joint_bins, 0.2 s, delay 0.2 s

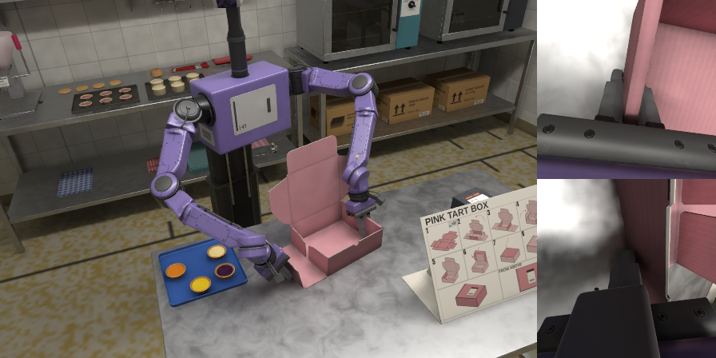R joints 50 43 118 70 -62 -81 -142, 570 -220 866, 3 53 -85, 3 85 53, 0. L joints 97 21 47 84 -84 -49 -101, 577 121 863, 29 -2 -96, -6 -100 0, 13. Torso joints 837. Base. Camera 1356 -783 1838, -70 47 -54, 59 81 -7

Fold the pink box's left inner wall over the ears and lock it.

134 126 130 137 128 121 144 0 127 128 128 127 128 128 128 19 129 128 128 128
